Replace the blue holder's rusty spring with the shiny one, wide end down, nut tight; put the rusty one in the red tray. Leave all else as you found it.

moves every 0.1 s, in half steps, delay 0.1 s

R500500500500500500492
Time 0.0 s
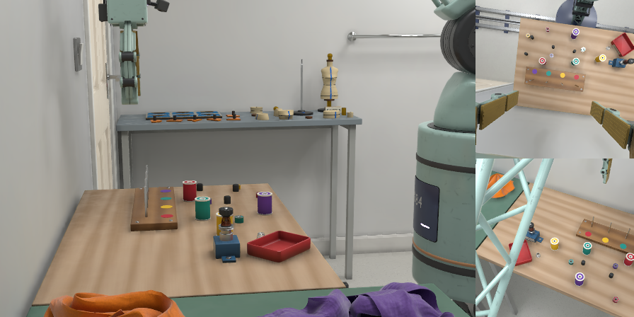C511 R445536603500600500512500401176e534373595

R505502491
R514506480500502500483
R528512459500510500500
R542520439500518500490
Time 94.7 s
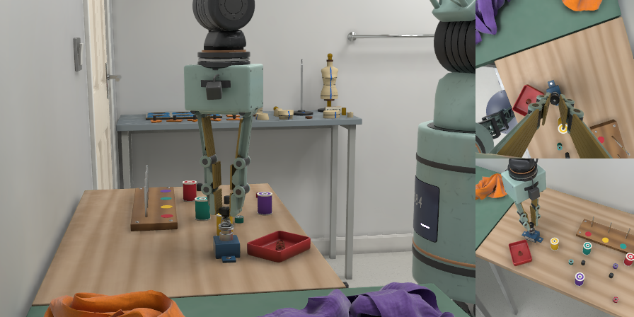C511 R498574529500600499409500540024e535379546

R500500502502566500500
R500500502500550500511
R500500500500526500500
R500500502500502500500
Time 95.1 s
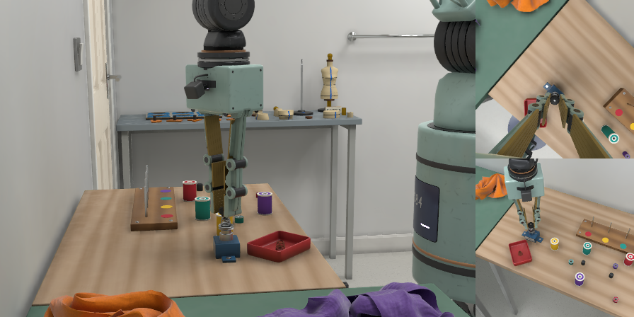C511 R498574529500600500435500576028e535379545

R500500500500468500500
R500500500500438500500
R500500500500424500500
R500500500500420500500
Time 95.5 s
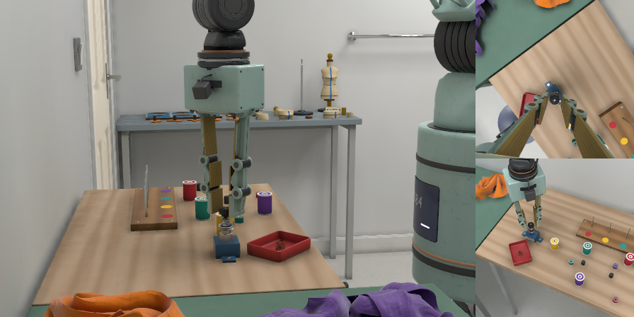C511 R498574529500600500415500553035e535379546

R500500500500422500500
R500500500500422500500
R500500500500422500500
R500500500500422500500
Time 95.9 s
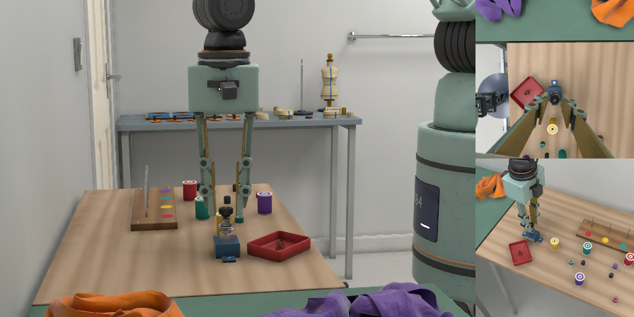C511 R498574529500600500400500494035e535379546

R500500500500422500500
R500500500500422500500
R500500500500422500500
R500500500500422500500
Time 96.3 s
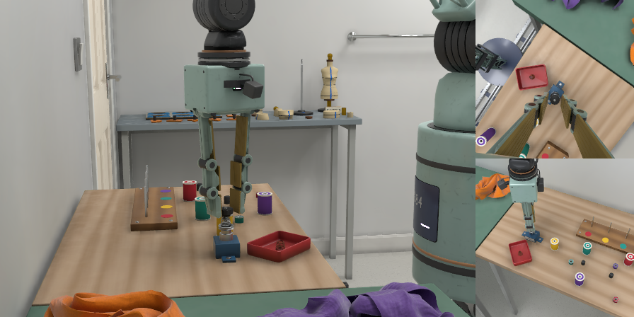C511 R498574529500600500421500438035e535379546

R500500500500424500500
R500500500500424500500
R500500500500422500500
R500500500500422500500
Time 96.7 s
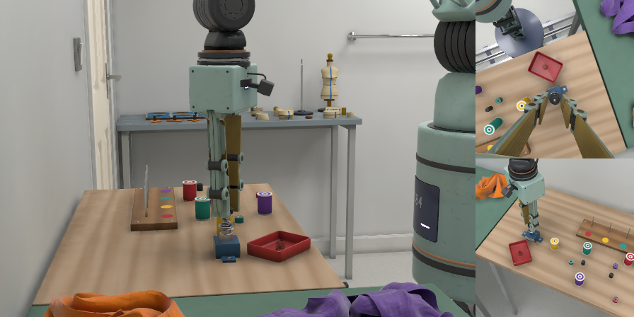C511 R498574529500600500470500405035e535379546

R500500500500422500500
R500500500500422500500
R500500500500422500500
R500500500500422500500
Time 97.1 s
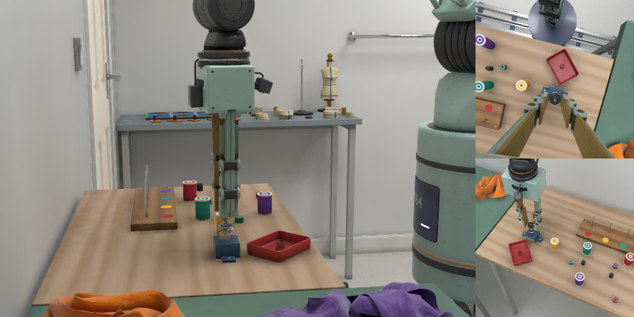C511 R498574529500600500530500405035e535379546

R500500500500422500500
R500500500500422500500
R500500500500422500500
R500500500500422500500
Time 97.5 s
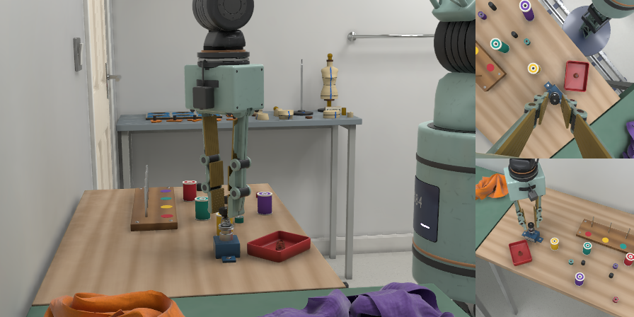C511 R498574529500600500579500439035e535379546

R500500500500422502500
R500500500500422502500
R500500500500422500500
R500500500502424500500
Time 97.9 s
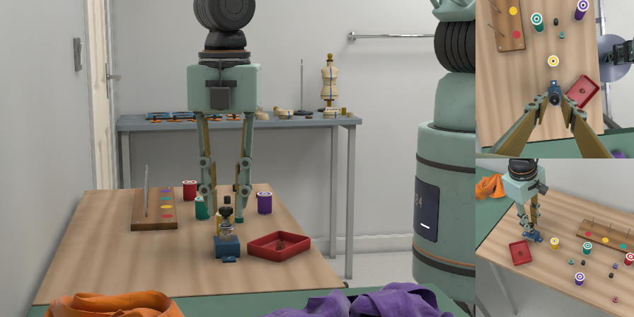C511 R498574529500600500600500495035e535378546

R500500500500424500500
R500500500500422500500
R498500500500422500500
R500500498500422500500
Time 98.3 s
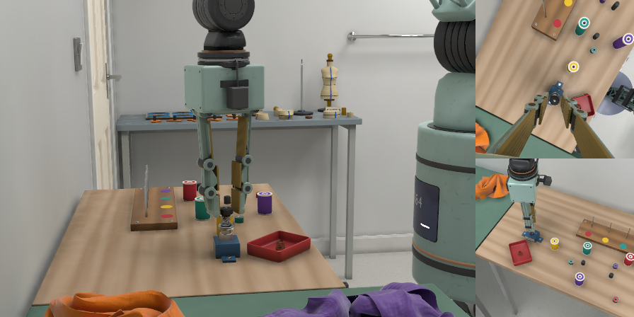C511 R498574529500600500585500553035e535379546

R500500500500422500500
R500500500500422500500
R500500500500422500500
R500500500500432500500
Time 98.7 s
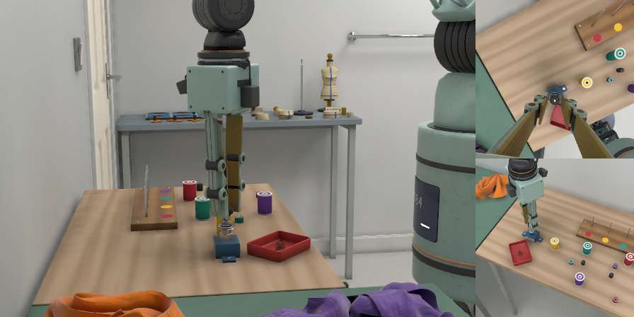C511 R498574529500600500540500592035e535379545

R500500500500448500500
R500500500500468500500
R500500500500486500500
hold
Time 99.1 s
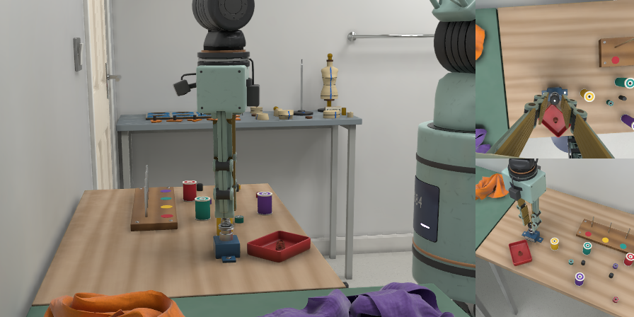C511 R498574529500600500506500600035e535379545

R500500500500502500478
hold
hold
hold
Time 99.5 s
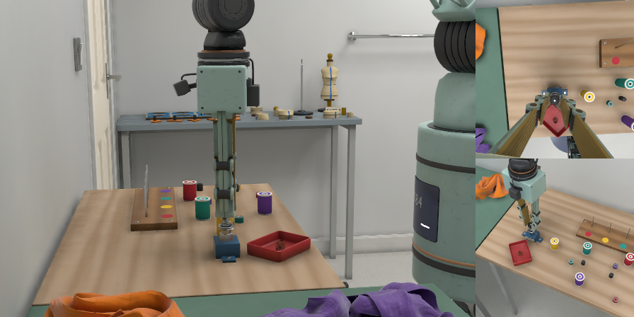C511 R498574529500600500506500600026e535379545

hold
hold
hold
hold
R500500500500534500500
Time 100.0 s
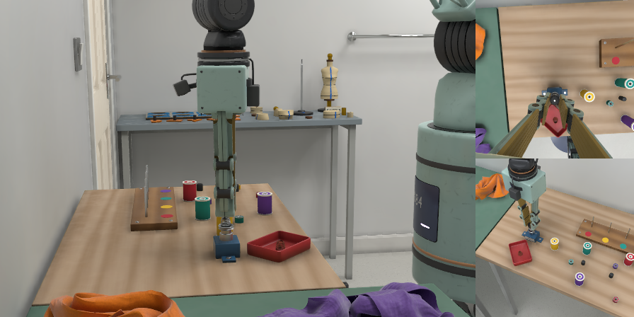C511 R498574529500600500506500600024e535379545

R500500500500570500500
R500500500500580500500
R500500500500580500500
R500500500500582500500
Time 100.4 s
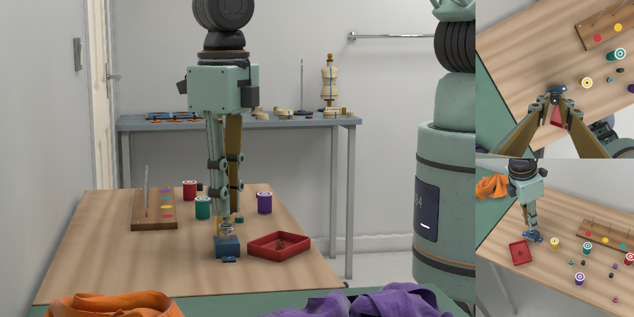C511 R498574529500600500553500585024e535379545

R500500500500582500500
R500500500500580500500
R500500500500580500500
R500500500500580500500
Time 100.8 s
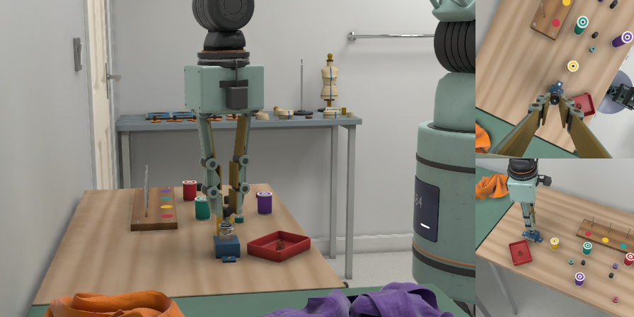C511 R498574529500600500593500537024e535379546

R500500500500580500500
R500500500500582500500
R500500500500582500500
R500500500500580500500
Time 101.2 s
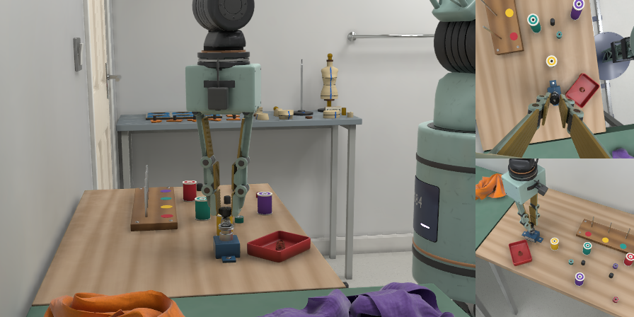C511 R498574529500600500597500475024e535379546

R500500500500580500500
R500500500500582500500
R500500500500582500500
R500500500500580500500
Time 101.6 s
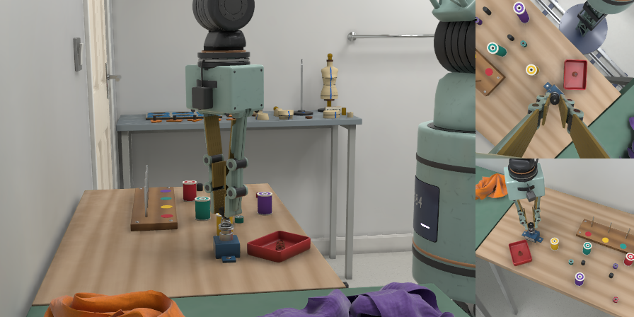C511 R498574529500600500563500423024e535379546

R500500500500580500500
R500500500500580500500
R500500500500580500500
R500500500500578500500
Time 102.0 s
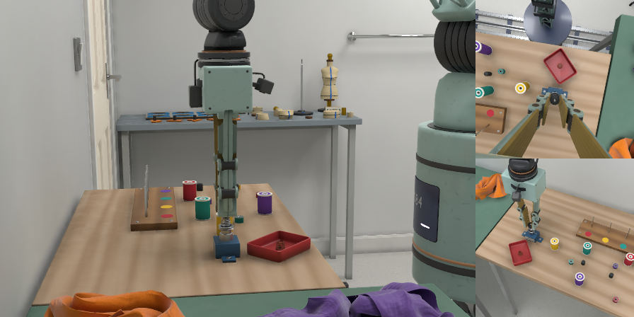C511 R498574529500600500507500400024e535379546

R500500500500574500500
R500500500500566500500
R500500500500548500500
R500500500500498500500
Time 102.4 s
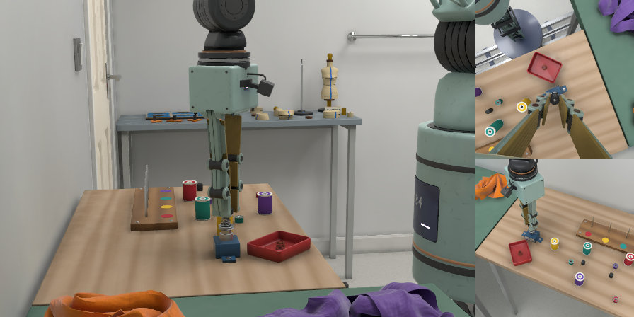C511 R498574529500600500456500410024e535379546

hold
hold
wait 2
R500500500500498500518
hold
